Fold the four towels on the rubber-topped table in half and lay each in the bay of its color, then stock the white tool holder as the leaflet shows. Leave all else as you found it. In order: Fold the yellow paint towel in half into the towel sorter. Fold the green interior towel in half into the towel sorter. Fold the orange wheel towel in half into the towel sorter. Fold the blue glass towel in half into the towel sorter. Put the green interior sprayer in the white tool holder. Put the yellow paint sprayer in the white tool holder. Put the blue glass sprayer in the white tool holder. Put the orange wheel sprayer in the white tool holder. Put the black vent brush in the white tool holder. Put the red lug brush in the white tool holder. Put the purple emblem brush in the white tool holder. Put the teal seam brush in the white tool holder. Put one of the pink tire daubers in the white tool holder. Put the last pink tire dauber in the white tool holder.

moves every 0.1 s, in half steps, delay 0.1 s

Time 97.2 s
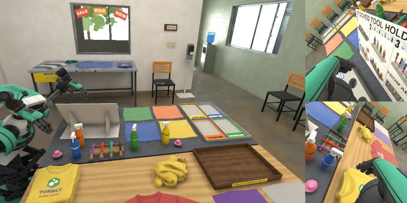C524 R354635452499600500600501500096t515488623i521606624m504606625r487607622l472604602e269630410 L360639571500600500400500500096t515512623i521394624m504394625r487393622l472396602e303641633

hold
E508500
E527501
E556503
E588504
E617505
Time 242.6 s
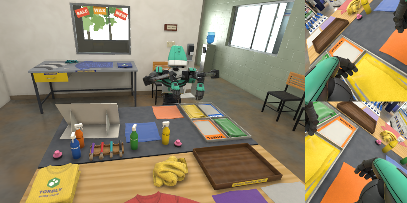C524 R563663645506600502517501402072t515504625i521590625m504590625r487591622l472592608e490645714 L611661646493600502514499599071t515496624i521410626m504410625r487409622l472408608e677626731

B514433529
B513436527
B512440525
B511445524
B510449522
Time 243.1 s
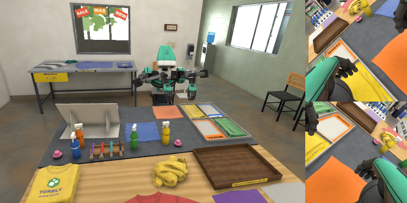C524 R544663637506600503527501404072t515504625i521590625m504590625r487591622l472592608e465645697 L592661643493600501503499600071t515496624i521410626m504410625r487409622l472408608e649626734

B509455519
B508462516
B506469513
B504477510
B503485506
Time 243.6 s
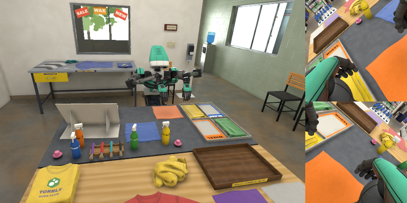C524 R533663630506600503534501406072t515504625i521590625m504590625r487591622l472592608e450645685 L580661639493600501496499600071t515496624i521410626m504410625r487409622l472408608e631626734

B502492503
hold
hold
hold
hold
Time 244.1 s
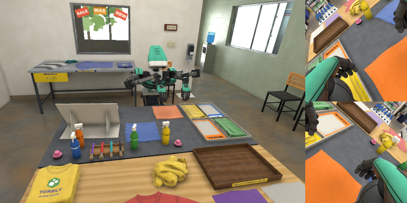C524 R531663629506600503535501406072t515504625i521590625m504590625r487591622l472592608e447645683 L578661639493600501495499600071t515496624i521410626m504410625r487409622l472408608e627626734

hold
R498502500t500499500m500501500l500501500 L498502500t500501500l500499500
R496508501i500501500r500501500 L496508501t500502500i500499500m500499500r500499500
R491514502 L492514500
R487520501498500500500t500499500i500501500m500501500r500501500l500502499 L488520499498500500500i500499500m500499500l500499500
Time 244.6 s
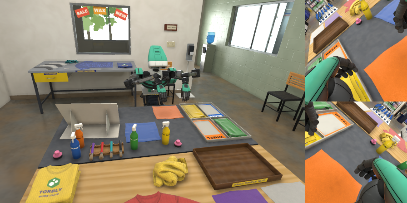C524 R531663629506600503535501406073t515503625i521591625m504591625r487591622l472592608e447646683 L578662639493600501495499600072t515497624i521410626m504410625r487409622l472408608e627626734

R484526500 L484526498m500499500
R483532502498500498500t500499500i500501500m500501500r500501500l500503499 L480530498498502500500t500501500i500499500m500499500r500499500l500499500
R481534502498502498500 L480534498m500499500
R481538504498502500500t500499500i500501500m500501500r500501500 L480538499498500502500i500499500m500499500r500499500l500498499
R481540504 L480538499496500501500
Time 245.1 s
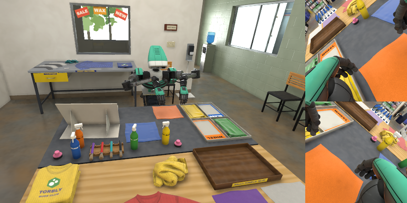C524 R527671630507600502535499406075t515502625i521592625m504592625r487592622l473593608e441651685 L573669638494600500496500600075t515499624i521408626m504408625r487408622l472407608e627628732

R479540501498500500500t500499500i500501500m500501500r500501500l500501500 L480540499t500501500i500499500m500499500r500499500
R481540502 L478540499498502500500e494504490
R481540502498500500500t500499500i500501500m500501500r500501500 L480540498498502500500t500501500i500499500m500499500r500499500
R483536502l500502499 L484536498m500499500
R487534503498502500500t500499500i500501500m500501500r500501500 L485534501t500501500i500499500m500499500r500499500l500499500
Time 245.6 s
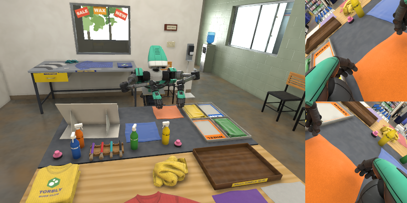C524 R522682630507600500534497406077t515500624i521593625m504593625r487593622l473593608e434656688 L568680638493600497497503600077t515500624i521407626m504407625r487407622l472405607e626631730

R491530502m500501500 L490528500498500500500m500499500
R494526501 L494526501
R498520500e493502503 L498522502
R500520500 L500518500
R500518500 L500518500
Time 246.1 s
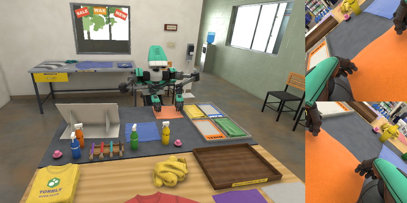C524 R519690631507600499534496406079t515499624i521594625m504594625r487594622l473593608e431659689 L565688638493600496497503600079t515501624i521406626m504406625r487406622l472404607e625634728

R500516502 L500516500
R500512502 L500512500
R500506500 L500508500
R500502500
L500500502
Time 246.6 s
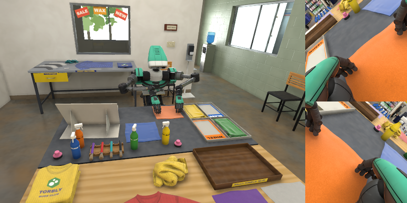C524 R519694631507600499534497406079t515499624i521594625m504594625r487594622l473593608e431661690 L565692637493600496497503600079t515501624i521406626m504406625r487406622l472404607e625636728

hold
hold
R498502500 L500502500
R500506500 L500506500
R500508500 L500508500
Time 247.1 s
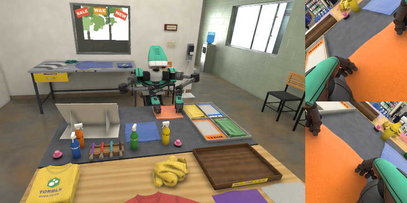C524 R519694631507600499534496406079t515499624i521594625m504594625r487594622l473593608e431661690 L565693637493600496497503600079t515501624i521406626m504406625r487406622l472404607e625636728

R500506500 L500506500
R500506500 L500506500
R500506502 L500508502
R500508502 L500508502
R500508500 L500508502
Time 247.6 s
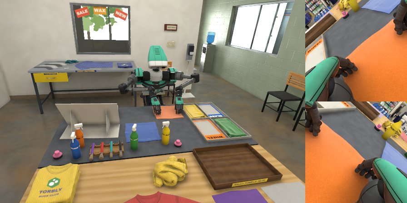C524 R519696631507600499534496406079t515500625i521594625m504594625r487594622l473593608e431662690 L565695637493600496497504600079t515500624i521406626m504406625r487406622l472404607e625637727

R500510500 L500510500
R500512500 L500512500
Lt501501500
Rt501499500
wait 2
Rt501504500i500498500m500499500r500495500l499498501 Lt501496500i499501500m500501500r500504500l500504502
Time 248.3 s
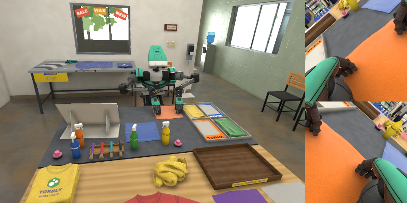C524 R519697631507600499534497406079t515500624i521594625m504594625r487594622l473593608e431662690 L565695637493600497497503600079t514501624i521406626m504406625r487406622l472404607e625637727

Rt501513501i500493501m500496500r500494500l500497501 Lt501487501i499506500m500504500r500505500l500505502
Rt501522500i499489501m500493500l500497501 Lt501478500i499510500m500507500r500505500
Rt501520500r500497500 Lt502478500i500509500r500503500l500503501
Rt502525499i500491500m500494500r500497500l500498500 Lt502473498i500510500m500508500r500503500l500503501
R501512494t502519499i500495499m500495500r500496500l500496500 Lt502480499i500506500m500507500r500505500l500505500
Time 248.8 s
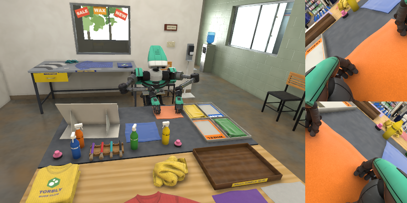C524 R519697632507600500534497406064t514507625i520583626m504588625r487588622l473590609e431662690 L565695638493600497497503600065t514493625i521416626m504411625r487412622l472410609e625637727

Rt501515499m500495500r500494500l500495500 Lt502485499m500505500l500503500
Rt501512499i500498499m500494500r500492500l500493500 Lt501496500i500498500m500501500r500500499l500499500
Rt501509499i500500499m500496500 Lt501504500i500494500m500498500r500496500l501498500
Rt501508500i500501500l500496500 Lt501507500i500493500m500497500l501497500
Rt501507500r500498500 Lt501507500i501493500l500497499
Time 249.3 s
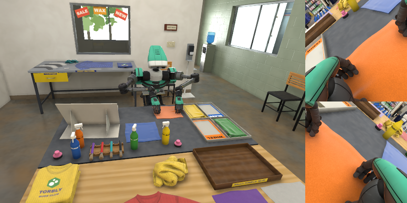C524 R519697632507600500534497406056t514509624i521578625m504582625r487578622l473581609e431662690 L565695638493600497497503600059t515489624i521416626m504414625r487413622l473412609e625637727

Rt501507500 Lt501507500m500497501
Rt501506500i500501500 Lt501507500i500499500
Lt501508500m500497501
Rt501506500i500502500m500501500 Lt500501500i500499500m500499500r500502500l500501500
Rt501504500i500503500m500502500r500504500l500502501 Lt500499500m500501500
Rt501501500i500505500m500504500r500508500l500508500 Lt500494500i500502500m500502500r500504500l499503500
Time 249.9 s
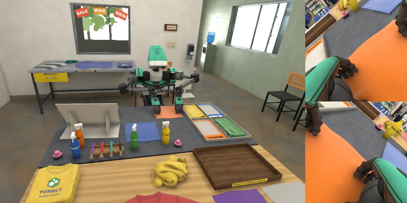C524 R519697631507600500534497406059t514507624i521581625m504581625r487577622l473579609e431662690 L565695637493600496497504600065t515491624i521411626m504412626r487413622l473413610e625637727

Rt501500500i500505500m500505500r500509500l500506500 Lt501488499i500506500m500504499l499500499
Lt501486499i500507500m500505499r500503500l499499499
Rm500504500l500502500 Lt501488500i500504500r500503500l499498498
Rt501505500i500498500m500499500r500495500l500497500 Lt501487499i500504500m500505500r500504500l499500498
Rt501511500i500494500m500496500r500493500l500495500 Lt501490499i500502499
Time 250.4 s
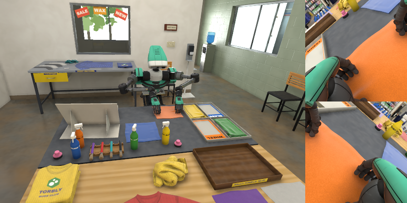C524 R519697631507600499534497406065t515507624i521586625m504587625r487587622l473587609e431662690 L565695638493600497497503600057t515488624i521416626m504416625r487417622l473417610e625637727

Rt501518499i500491500m500494500 Lt501492499r500503500l500501499
Rt501520499i500492500m500494500l500498500 Lt501493500l500502500
Rt502525497i500491499m500493499r500497500l500498500 Lt501494500i500499500l500501500
Rt502520498i500495499r500496500l500496500 Lt501496500m500501500r500499500l500499500
Rt501514499i500497500m500495500r500494500l500494500 Li500502500r500501500l500499500
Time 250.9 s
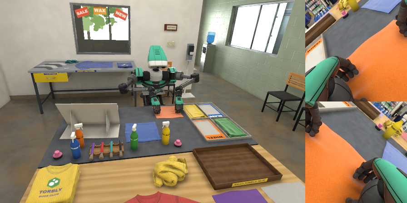C524 R519697632507600499534497406042t515519624i521573625m504579625r487578622l473580609e431662690 L565695638493600497497503600056t515489624i521418625m504418625r487421622l473419609e625637727

Rt500507499m500495500r500494500l500494500 Lt501488499i500506500m500502500r500502500l500502500
Rt500505499r500495500l500495500 Lt501480498i500510500m500504500
Rt500504500m500497500r500496500l500496500 Lt502477497i500510500m500506500r500502500
Rt500503500i500501500r500498500l500499500 Lt503468493i499513498m500509499r500503500l500502500
Rt500500501i500503500m500501500r500503500l500503500 Lt502478495m500509499r500505500l500505500
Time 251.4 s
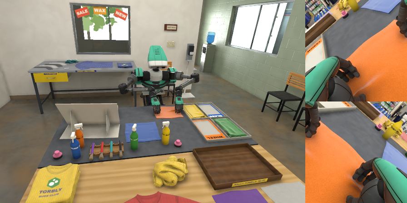C524 R519697631507600499534497406039t515520624i521572625m504575625r487571622l472572609e431662690 L565695638493600496497503600037t515476623i521428625m504420625r487423622l472421609e625637727

Rt500497500i500505500m500503500r500507500l500507500 Lt500493499i500505499m500509499r500507500l500507500
Rt500496500i500505500m500504500r500508500l500508500 Lt499505503i500500501r500507500l500507500
Lt499507503m500507500r500507499l500506500
Rm499503501 Lt499507502i500498501
Rt499499501i500499501m499500501r500498500l500498500 Lt499507502i500497501m500505500r500503500l500501500
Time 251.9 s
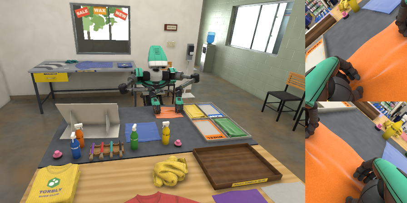C524 R519697631508600499534497406045t516517624i521578625m504577625r487579622l472581610e431662690 L565695637493600495497505600020t516465622i520434624m504425625r487431622l472431609e625637727

Rt500504500i500498500r500494500l500496500 Lt499510502i500494501m500502500r500497500l500496500
Rt500509499i500495499m500498499l500495500 Lt499514502i501492501m500499500r500492500l500491500
R500512498500500500500t501514498i500493499m500496499l500496500 Lt499514502i501492501r500492500l500491500
R500510498t501511499i500496500m500497500r500498500 Lt499515501i500493500
Rt500509499i500499500l500498500 Lt499515501i500494500
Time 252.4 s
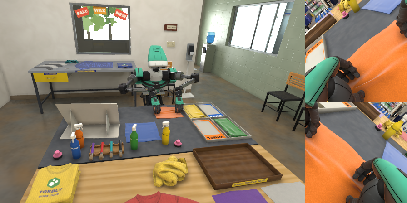C524 R519697631508600499534497406039t515520624i521572625m504576625r487573622l472575610e431662690 L565695637493600495497505600034t515474623i521426626m504423625r487425622l472422609e625637727

Rt500507499m500498500r500498500l500497500 Lt499515501r500499500
Rt500505500r500498500 Lt500514501i500497500
Ri500501501 Lt500502501i500501500r500503500l500504500
Rt500503500i500502501m500499500r500501500l500502500 Lt500493500i500505500m500502500r500505500l500505500
Rt500501500r500504500l500504500 Lt501485498i500510499m500504499
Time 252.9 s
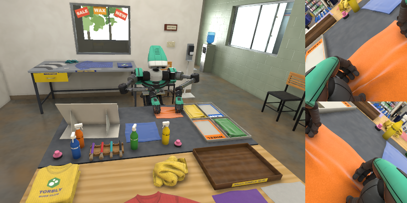C524 R520697631508600499534497406039t515519624i521573625m504575625r487570622l472572610e431662690 L565695637493600496497504600041t515479624i521423625m504423625r487425622l472424609e625637727

Rt501500500l500504500 Lt502479495i500512498m500507499
Rt500504500i500498500r500498500l500498500 Lt502474492i499513497m500509498r500502500l500503500
Rt501510499i500495499m500498500r500495500l500495500 Lt501485496i500507499m500508499r500504500l500504500
Rt501518496i500491498m500496499 Lt500500501i500502500r500505500l500505500
Rt502521495i500491498m500495499r500497500l500497500 Lt499506503i500500501r500505500l500504500
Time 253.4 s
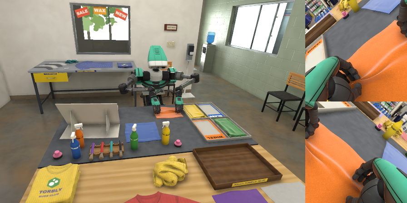C524 R520697631508600499534497406038t515519625i521570625m504574625r487570622l472572610e431662690 L565695637493600495497504600011t517457619i521436624m504427625r487431622l472429609e625637727

Rt502523495i500493499m500495499 Lt499506503m500505500
R498508498t501518495i500493498m500493499r500497500l500497500 Lt499507502i500498501m500504500r500501500l501500500
Rt500506499i500496500r500497500l500496500 Lt499511502i500495501m500502500r500498500l500497500
Rt499499501i500498500r500496500l500496500 L501510504t499514502i500494501m500501500r500496500l500495500
Rt499496502i500499500m500496500 Lt499513502i500494501r500496499
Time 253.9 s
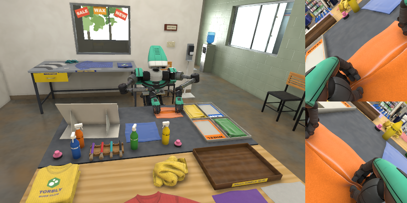C524 R520697631508600498534496406011t517540621i521563624m504570624r487566622l472567610e431662690 L565695637493600495497505600020t516467623i521434625m504428625r487432622l472430609e625637727

Rt499495502r500496500l501497500 Lt499512502i500495501r500496499
Rt499495502i500500501m500497500 Lt500507502i500498501m500503501r500500499l500501500
Rt499494502i500501501r500499500l500501500 Lt500502501i500501500m499500500r500505500l500505500
Rt499491502i500504501m500498500r500503499l500504500 Lt500494499i500505499m500502499
Rt499490502i500505501r501505499l500506500 Lt501488497i500508498m500504499r500504501l500504500
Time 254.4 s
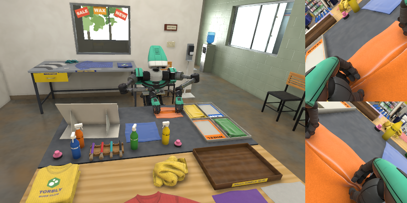C524 R520697630508600498534496406015t516536623i521563625m504570625r487564622l472565610e431662690 L565695637493600495497505600025t515470623i521432625m504428625r487432621l472431609e625637727

Rt499489501i500505500 Lt501490497i500507498
Rt499489501i500504500m500498500 Lt501493498
Rt499489502r500501500 Lt500501501i500500501m500504500r500502500l500501500
Rt499495501i500501500m500500501r500497500l500498500 Lt500496499i500503499m500505499
Rt500506499i500495499m500498499r500495500l500496500 Lt501490497i500506499m500507499l500501500
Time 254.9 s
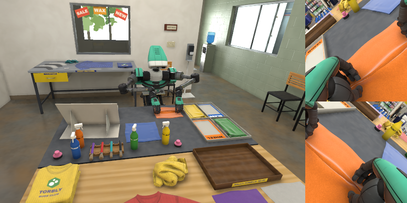C524 R520697630508600498534496406025t516529623i521569625m504570625r488569621l473570610e431662690 L565695637493600495497505600014t516462622i521438624m504428625r487435622l472434609e625637727

Rt501517495i500489497m500495498 Lt501493498i500505499r500502500l501502500
Rt503527490i500484496m500491497 Lt500498499i500503499m500505499
Rt502523491l500499500 Lt500501501i500502500r500503500l500502500
Rt501513495i500492498r500498500l500498500 Lt500503501i500500501m500504500
Rt500507498i499494499m500495500r500497500l500497500 Lt499504501i500499500
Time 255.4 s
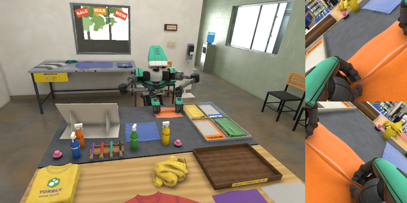C524 R520697630508600498534496406008t517541621i521561624m504567624r488565621l472566610e431662690 L565695637493600495497505600012t516461622i521439624m504430625r487436622l472436609e625637727

Rt500503499i499496499r500496500l500497500 Lt499504501i500499500
Rt499500500i500497500m500496500r500496500l500497500 Lt499504502r500502499
Rt499498501i500498500m500497500r500496500 Lt500504502i500498501m500503500
Rt499497501i500499500 Lt500505502
Rt499497501i500501500m500498500 Ll500501500
Rt499497501r500497499
Rt499496501
Rr500498499 Lm500504500
R500508500t499494501i500502500m500499500r500501499l500503500 L502510502t499507501i500497500r500498500l500497500
Rt499491502i500505501m500502501r500506500l500508500 Lt499510501i500495500m500502500r500493500l500493500
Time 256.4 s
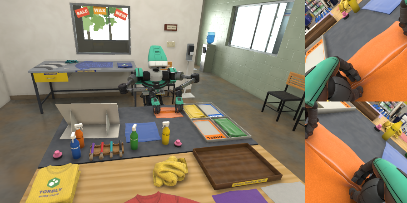C524 R520697630508600498534496406013t516536623i521562625m504566625r488561622l472561610e431662690 L565695637493600495497505600015t516464623i521438625m504429626r487439621l472437609e625637727

R498508498t499489502i500507501m500504501r500509500l501508500 L502512500t499512501i500493500m500501499r500491500l500491500e497494497
Rt499489502i500506501l500507499 Lt500511501r500494500e497496497
R498508498t499486501i500507500m500507500r500505500l500505500 L502510500t499513501i500493500m499499500r500496500l500495500
R501510496t499487501i500505500m500506501r500502500l500503500 L502510498t499515502i500493501m499498501r500496500l500496500
Rt499484501i500507500m500508501r500503500l500504500 Lt499517502i500493501m499496501
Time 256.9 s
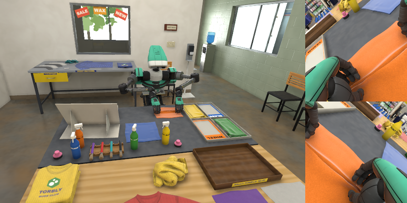C524 R520697630508600498534496406023t516530623i521569625m504568625r488570622l473572609e431662690 L565695637493600495497504600024t515470623i521431625m505430625r487430621l472427609e625636727

R498508498t499483501m500507501r500503500 L502510498t500518502i500493501m499494501r500496500l500497500
R498508498t499482501i500506500m500509501r500504500l500503500 L502510498t500519501i500494500m499493501
R500508498t499481501i500506500m499509501r500504500l500504500 L502510498t500520501i500495500m500492501r500497500l501497500
R500508498t499483501 Lt499520500i500496500m500493501
R500510498t499483501m500507501r500503500l500503500 L502512500t499520500i500496500m500492501r500497500l500497500
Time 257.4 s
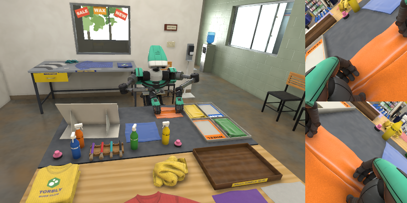C524 R520697629508600499534496406042t516520623i521578625m504577625r487575622l473577609e432662690 L566695635493600496497504600040t516479624i521422625m504426625r487425621l472423609e624636726

Rt499484500i500499500m500505500l500502500 L502512500t499518500i500499500m500493501
R500510500t499483500i500499500m500506500r500503500l500503500 L502512500t498519500i500499500m500491501r500497500l500497500
Rm500504500 L500512500t498516500m500495501
R500510500t498482499i500502500m500504500r500503500l500503500 L502512500t499514500r500500501l500500499
R500510500m500502500 L502512500t499503500m500499500r500498500l500498500
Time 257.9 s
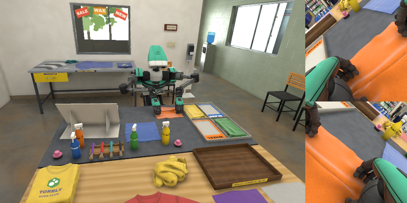C524 R520697628508600499534496406052t516514624i521579625m504584625r487579622l472582609e432662690 L566695635493600496497504600053t516487624i521419625m504419625r487421621l473419609e624637726

Rt498482499i500503500m500503500r500503500l500503500 Lt499503500i500498500m500497500r500496500l500496500
R498510500t499496500i500498500m500501500r500499500l500499500 L502512500
Rt500511500i500492500m500496500r500496500l500495500 L502512498t499506500i500497500m500495500r500496500l500497500
R500510498t501522498i500488499m500493500 L503512497t498507500m500495500
Rt501522497i500490498m500493499r500497500 Lt498508500m500495500
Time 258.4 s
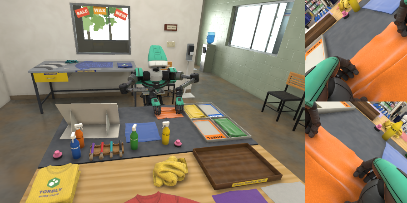C524 R520697628508600499534497406058t516509624i521578625m504586625r487580622l472582609e433662690 L566695634493600496497504600054t516487624i521417625m504418625r487417622l472414609e623637726

Rt500517498i500495499m500494499r500495500l500496500 Lm500496500
Rt500507499i500498500m500494499r500493500l500493500 Lt498508501
Rt499501500m500495500r500493500l500493500 Lm500497501
Rt499500501i500500501r500495500l500495500 L502512500t498508500m500498501
Rr500497500l500497500 Lt498509500
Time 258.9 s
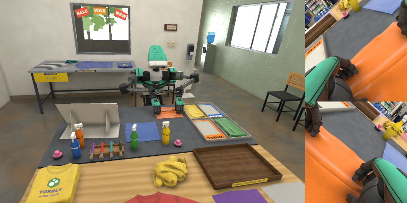C524 R520697628508600499534497406035t516523623i521568624m504577624r487571622l472573609e433662689 L566695634493600496497504600059t516489625i521416625m504414625r487415622l472413609e623637725

Rt499499500m500498500r500497500l500498500
Rt499500500m500497500l500498500 Lt497509499m500499500
Lt497510499i500498500m500498500r500499500l500499500
Rt499498500i500503500m500499500r500503500l500503500 L501512504t497511499
R498508502t499495500i500508500m500502500r500509500l500509500 Lt497512499i500498500m500497500r500497500
Rt499492500i500512500m500505500r500512500l501511500 L501512504t497513499m500497500r500498500l500499500
R500508502t499493501i500507500m500503500r500508500 L501512506t497515499i500498500m500496500r500497500l501499500
